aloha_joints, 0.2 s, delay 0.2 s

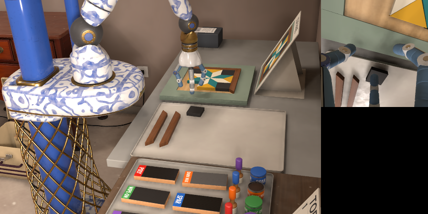R joints -32 33 1 125 -1 22 47, 374 199 872, 0 0 -100, 97 -24 0, 74, tips 0 -45 147, 39 22 147, -39 22 147. Torso joints 586. Base. Camera 718 -1303 1594, -27 84 -46, 96 27 -7
[-0.551, 0.573, 0.014, 2.179, -0.015, 0.384, 0.816, 0.52, 0.000, -0.045, 0.147, 0.039, 0.022, 0.147, -0.039, 0.022, 0.147, 0.586, 0.000, 0.000, 0.000]

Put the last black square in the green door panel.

[-0.330, 0.636, -0.001, 2.187, -0.010, 0.314, 0.688, 0.52, 0.000, -0.044, 0.147, 0.040, 0.023, 0.147, -0.040, 0.022, 0.147, 0.586, 0.000, 0.000, 0.000]
